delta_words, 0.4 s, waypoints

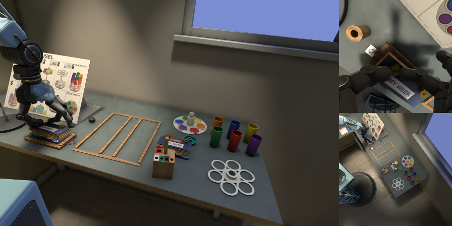R -464 418 596, 2 100 2, 90 -2 43, 13, tips 0 -20 156, 30 84 178, 0 17 159, -30 86 177. Camera 1268, 4 48 88, 100 -9 0

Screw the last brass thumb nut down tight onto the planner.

R left 1 up 1 away 1 tipaway 0 open 5t500497500i500508498m500503500r500508497
